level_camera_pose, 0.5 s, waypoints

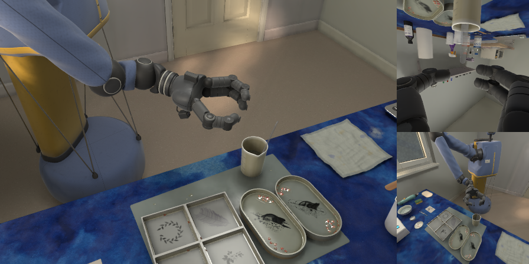R 105 507 640, 91 13 -39, 39 0 92, 48, tips 0 -36 158, 15 34 160, -15 34 160. Camera 1496, 0 67 74, 100 0 0
R526627410591513461539500592048t500500500i500500500m500500500

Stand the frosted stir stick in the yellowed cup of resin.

R525626410591514461539500592048m500501500
